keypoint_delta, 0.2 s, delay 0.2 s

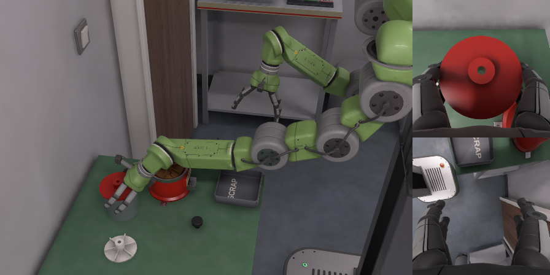R 159 1018 1336, -20 97 -11, -93 -16 33, 126, tips 18 -74 147, 18 74 147, -18 74 147, -18 -74 147. L -278 1136 1077, -60 79 15, 24 -1 97, 124, tips 19 73 147, 18 -67 146, -18 -63 147, -18 59 147. Base. Camera 1212, -1 65 76, 100 1 0

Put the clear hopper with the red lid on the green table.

R500500500 L500501500502500504499500496t500502501i500491500m500489499r500514499 B500500500
